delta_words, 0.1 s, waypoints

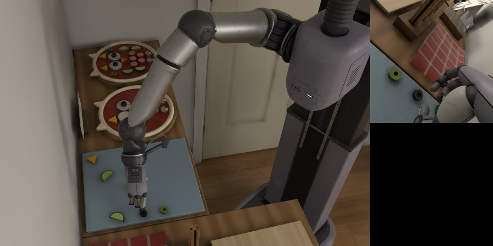R -107 939 614, 0 100 1, 8 1 -100, 15, tips 14 20 91, 14 58 92, 5 36 62, -8 34 55. Base. Camera 987, 1 72 69, 100 -1 0

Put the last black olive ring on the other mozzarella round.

R right 2 down 10 near 17 cw 1 open 1t500500500i501499500m500500500r500500500 B500500500
